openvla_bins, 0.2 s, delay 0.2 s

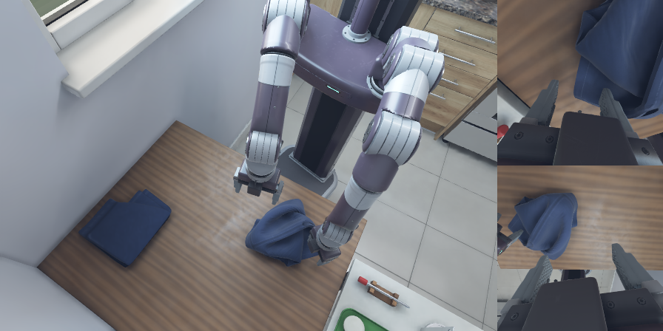R 23 74 788, -3 50 86, -95 -30 13, 94. L 218 273 917, -3 51 86, -28 -83 48, 65. Base. Camera 957, 3 -51 -86

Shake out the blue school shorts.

128 128 128 128 128 128 255 128 130 131 128 128 128 175 128 128 128
